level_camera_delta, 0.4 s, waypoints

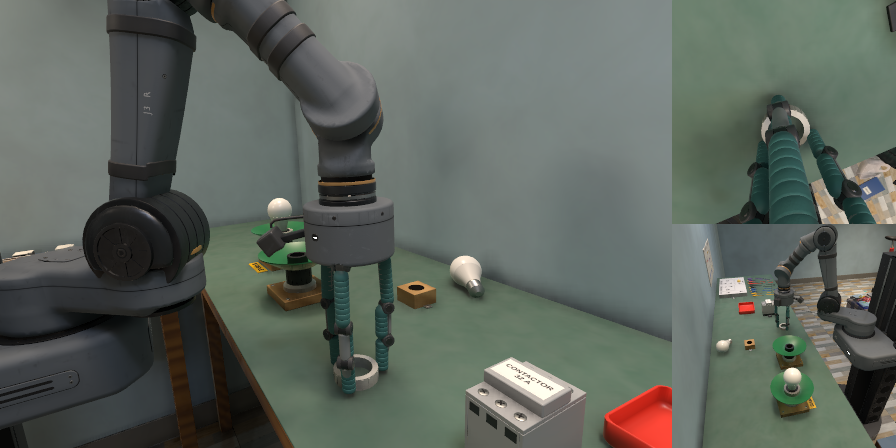R 9 262 412, 0 100 0, 69 0 -72, 51. Camera 281, -1 21 98, 100 6 0

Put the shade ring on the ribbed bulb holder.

R495430516500472500497
